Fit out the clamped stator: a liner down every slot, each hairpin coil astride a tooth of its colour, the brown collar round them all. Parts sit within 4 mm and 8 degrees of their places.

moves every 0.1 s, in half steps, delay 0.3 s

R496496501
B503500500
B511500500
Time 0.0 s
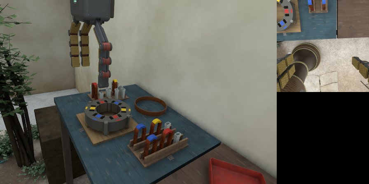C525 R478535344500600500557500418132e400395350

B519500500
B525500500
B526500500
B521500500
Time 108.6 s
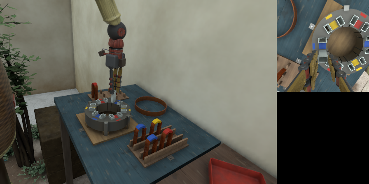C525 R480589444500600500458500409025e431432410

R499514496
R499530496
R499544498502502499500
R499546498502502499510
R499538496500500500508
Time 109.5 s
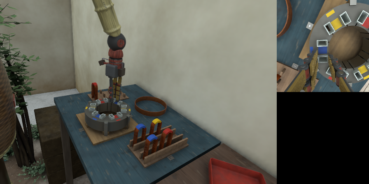C525 R480601444500600500457500410025e435441412

hold
hold
hold
hold
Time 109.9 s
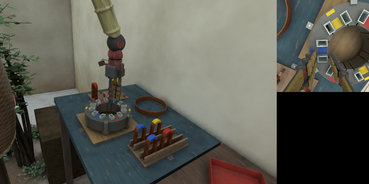C525 R480601444500600500457500410033e435441412

R499490498
R499480498
R498462505500502500500
R496440518500508500500
R496436542500516500500
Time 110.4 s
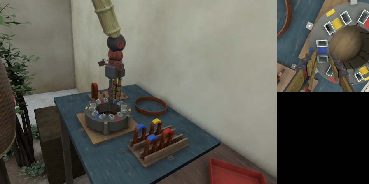C525 R480601444500600500457500410033e435441412

R495454568500524500500
R491478588500530500492
R491490599500534500500
R490496601500536500500
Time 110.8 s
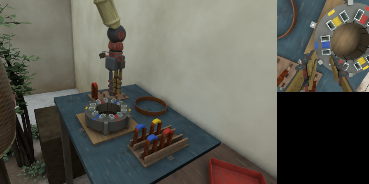C525 R479591449500600500452500412033e431434413

R489496600502536499500
R488496598502534499500
R488494598503534501500
R489494593502532499500
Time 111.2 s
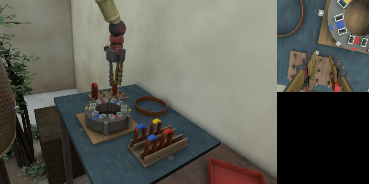C525 R477588470500600499432499426029e427438423

R490496580502530499500
R494498560502522499500
R497496533504512499500
R498496511502506499500
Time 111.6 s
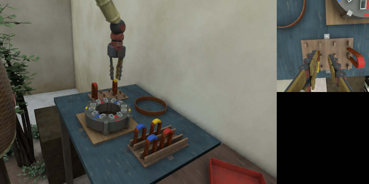C525 R475588491500600499416499446025e425445433

hold
hold
R499496498
hold
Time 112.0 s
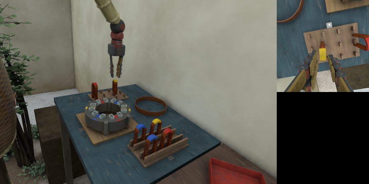C525 R474588500500600500410500456025e423449438

R499500498
R499508496
R499522496
R501540496
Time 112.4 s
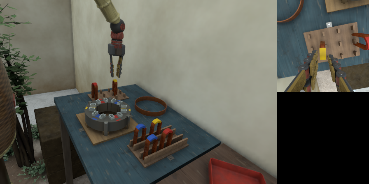C525 R474588501500600500410500456025e423449438

R501544496502498499483
R501528497
R499510496
R497500497
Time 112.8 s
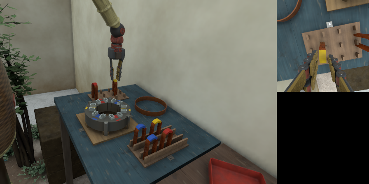C525 R474595500500600500410500456025e424453439

R497498497
hold
hold
R499490498
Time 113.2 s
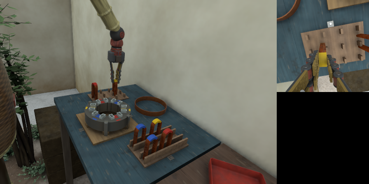C525 R474598500501600500411501455017e425456439

R499478498
R499450496
R500416494
R498398482500502500500
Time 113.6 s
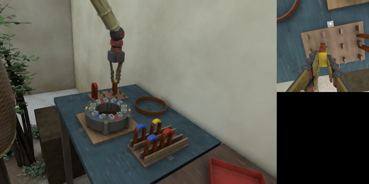C525 R474598500501600500411501455017e425456440

R491404458500506500500
R484430431500510500500
R480462407499512503500
R479484393499514503500
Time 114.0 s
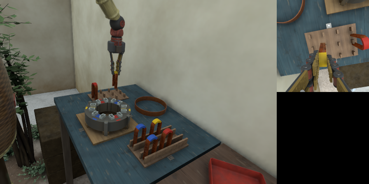C525 R474582498501600501410501456017e422445436

R477494387498516501500
R477494387498516501500
R475496388498516501500
R475496388498516501500
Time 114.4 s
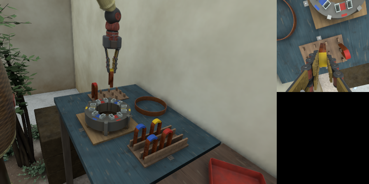C525 R470575479501600501406501465017e420430425

R476496385498516501500
R477494387498516501500
R475496388498516501500
R477496394498514501500
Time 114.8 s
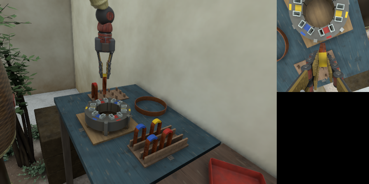C525 R465575455501600501403501476017e418421413

R478498404498514501500
R484498427498510501500
R490498455498506501500
R497496480
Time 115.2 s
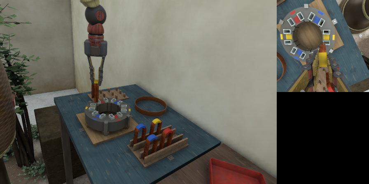C525 R460575435501600501401501486017e416415402

hold
hold
hold
hold
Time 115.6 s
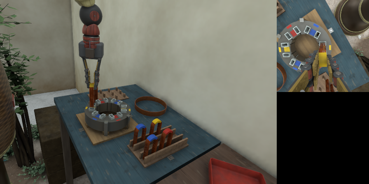C525 R458576424501600500400501491017e416413397

R499498496
R499502498
R500504500
R498504501
